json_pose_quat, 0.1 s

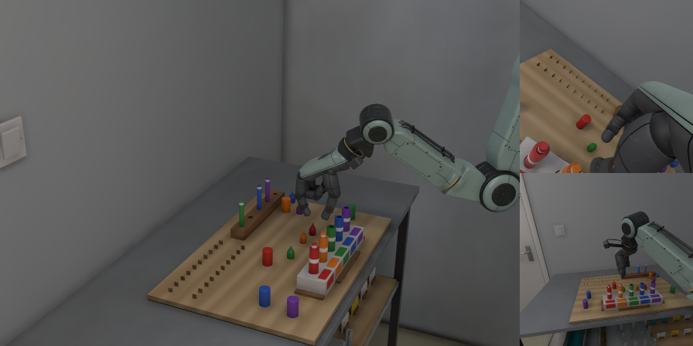R 466 316 175, 0 0 -100, 98 20 0, 13, tips 19 34 149, 20 79 150, 8 53 89, -14 48 79. Base. Camera -293 1582 899, 54 -74 -39, -81 -59 0
{"arm": {"position": [0.466, 0.316, 0.175], "rotation": [0.001, 0.633, 0.774, 0.000], "gripper": 0.013, "thumb": [0.019, 0.034, 0.149], "index": [0.020, 0.079, 0.150], "middle": [0.008, 0.053, 0.089], "ring": [-0.014, 0.048, 0.079]}, "base": [0.000, 0.000, 0.000]}

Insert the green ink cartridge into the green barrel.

{"arm": {"position": [0.514, 0.308, 0.176], "rotation": [0.001, 0.633, 0.774, -0.001], "middle": [0.008, 0.053, 0.090]}}
